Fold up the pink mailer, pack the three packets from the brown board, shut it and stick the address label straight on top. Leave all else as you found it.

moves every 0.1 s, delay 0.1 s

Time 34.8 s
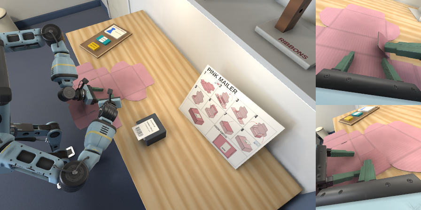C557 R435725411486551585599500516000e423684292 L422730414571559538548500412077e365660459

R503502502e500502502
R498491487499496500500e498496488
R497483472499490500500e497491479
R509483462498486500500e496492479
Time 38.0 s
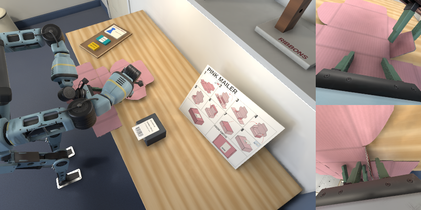C557 R442724404453588495548521415038e426663345 L422730414571559538548500412077e365660459

hold
R502501501
hold
hold
hold
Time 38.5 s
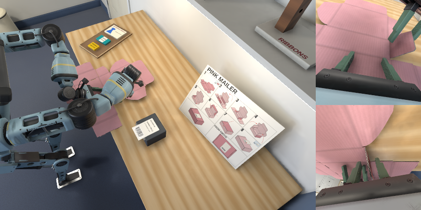C557 R443724404453588495549521415038e426663345 L422730414571559538548500412077e365660459

R501505501500500500486
R500509502500500500462
hold
hold
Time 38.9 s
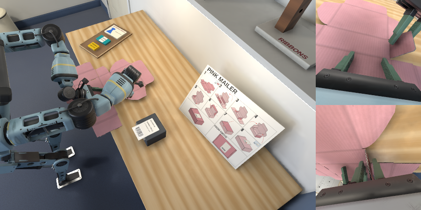C557 R442726405453588495548521415009e426664346 L422730414571559538548500412077e365660459

hold
L497510500
L497502501
R501500501501500499500 L497493501
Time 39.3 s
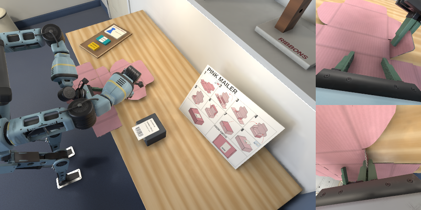C557 R442726405453588495549521415002e426664345 L422730414570560538548500412077e365660459

R503498501506499495500 L495491504
R506495500513499489500e515489463 L492494506
R508493498519498485500 L493499505
R507493498523496484500
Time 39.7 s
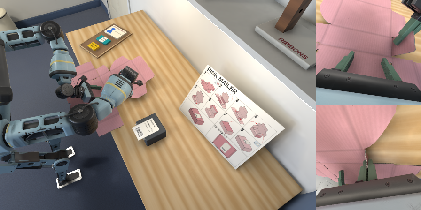C557 R445724405469594512555529422002e430661332 L419727416569562538548502412077e364658462

R505493497526493483500 L500506500
R502493496527491483500 L500512500
R498494494528488485500 L499513500
R496496493529484486500 L499512500
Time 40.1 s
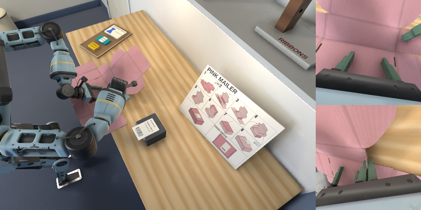C557 R445722403486589542571539441002e432663307 L420730416569561538548501412077e365659461

R496496492529479487500 L498512500
R496497492529476486500e485532460 L498512501
R497497493525474487500e482541473
R498498494522473487500e482545487
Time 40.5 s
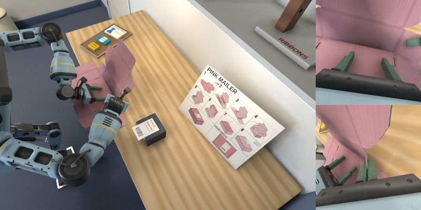C557 R443722400480566572592537492002e426676290 L420730416570560538548500412077e365660461

R499499495520471486500e484542499
R499499496519470484500e489531509
R498499497516470482500
R497499497514473479500
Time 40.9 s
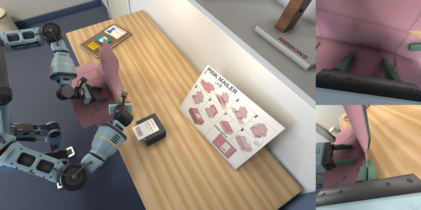C557 R442722398461552576591511539002e421690293 L420730416571560538548500412077e364660461

R495500496513479475500
R492500495514486470500 L497512501501500504500
R490501494514492468500
R490503493514496468500
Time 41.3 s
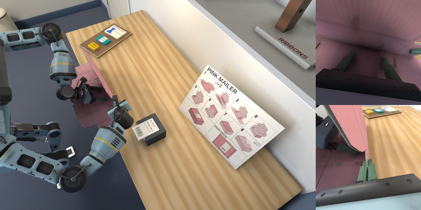C557 R438722396469550581577464552002e417693288 L420730416571559538548500412077e365660461

R490504493515498469500
R490506494515499470500
R493505495511499476500
R496502497505499488500
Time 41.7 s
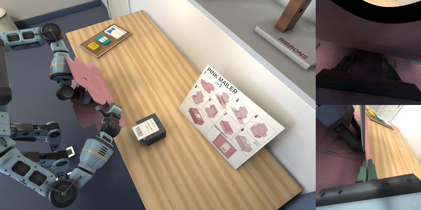C557 R435724394486543589557430543002e409697277 L420730416571559539548500412077e365660461

hold
hold
R496502498502496487500
R492504496503493477500
